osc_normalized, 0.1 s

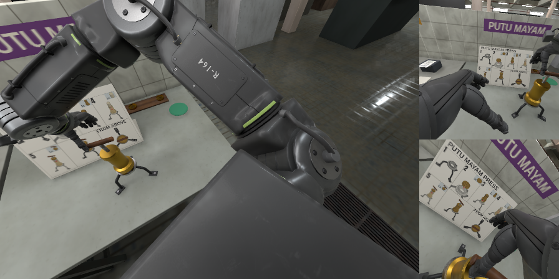R 571 22 265, 0 0 -100, 93 -37 0, 81, tips 12 -16 101, 18 89 104, 3 90 105, -11 90 102, -23 87 86. L 440 272 281, 6 -71 -71, -100 -9 0, 81, tips 13 10 103, 18 -89 104, 3 -90 105, -11 -90 102, -24 -88 86. Base. Camera 98 -51 630, 39 -42 -82, -74 -68 0

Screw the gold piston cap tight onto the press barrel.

[-0.031, -0.002, 0.003, 0.000, 0.000, 0.000, -0.93, -0.023, 0.005, 0.003, 0.000, -0.016, 0.003, 0.000, -0.020, 0.001, 0.000, -0.018, 0.000, 0.002, -0.019, 0.009, 0.000, 0.000, 0.000, 0.000, 0.000, 0.000, -1.00, 0.000, 0.000, 0.000, 0.000, 0.000, 0.000, 0.000, 0.000, 0.000, 0.000, 0.000, 0.000, 0.000, 0.000, 0.000, 0.000, 0.000, 0.000]
